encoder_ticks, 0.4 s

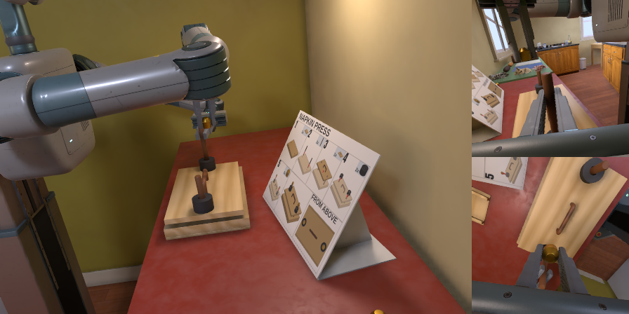R joints 92 4 -82 104 -84 88 -7, 461 141 261, -6 16 -99, -95 -31 1, 29. L joints 33 71 -55 104 158 -69 -104, 429 247 190, -18 -98 -11, -98 18 0, 16. Torso joints 752. Base. Camera 557 -965 565, -2 93 -36, 99 -3 -14
3100,2093,1121,3228,1090,3050,1963,29,2425,2851,1426,3232,3842,1265,870,16,752,0,0,2048

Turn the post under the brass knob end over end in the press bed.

3100,2093,1121,3228,1090,3050,1963,0,2432,2859,1433,3243,3846,1266,885,1,752,0,0,2048
